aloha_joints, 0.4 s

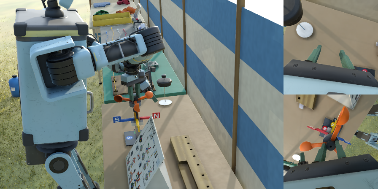R joints 103 -9 -114 91 -84 66 162, 321 108 943, 0 -1 -100, -90 -44 1, 30. L joints 57 57 -82 101 -141 46 50, 476 308 823, 49 -10 -87, -17 -98 2, 60. Torso joints 517. Base. Camera -43 -1413 1644, 23 88 -41, 96 -28 -7
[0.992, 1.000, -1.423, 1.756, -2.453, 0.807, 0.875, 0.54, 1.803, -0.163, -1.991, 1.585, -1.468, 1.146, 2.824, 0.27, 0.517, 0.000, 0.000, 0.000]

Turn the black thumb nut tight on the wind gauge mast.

[0.992, 1.000, -1.423, 1.757, -2.453, 0.808, 0.875, 0.54, 1.801, -0.162, -1.989, 1.582, -1.458, 1.148, 2.848, 0.36, 0.516, 0.000, 0.000, 0.000]
